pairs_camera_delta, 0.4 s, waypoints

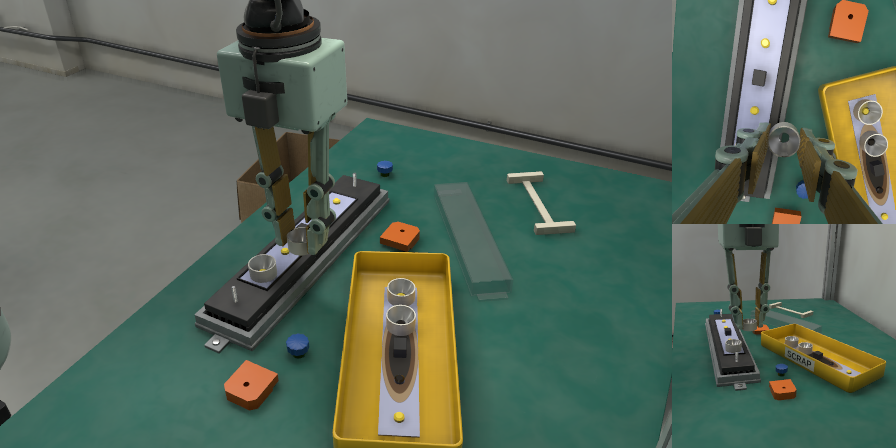R -46 6 816, 6 83 56, 88 22 -42, 35. Camera 578, -4 -82 -57

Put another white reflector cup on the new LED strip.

position x=-26 y=-10 z=+39 rotation rx=+1.2 ry=+1.4 rz=+1.9 grip=-6
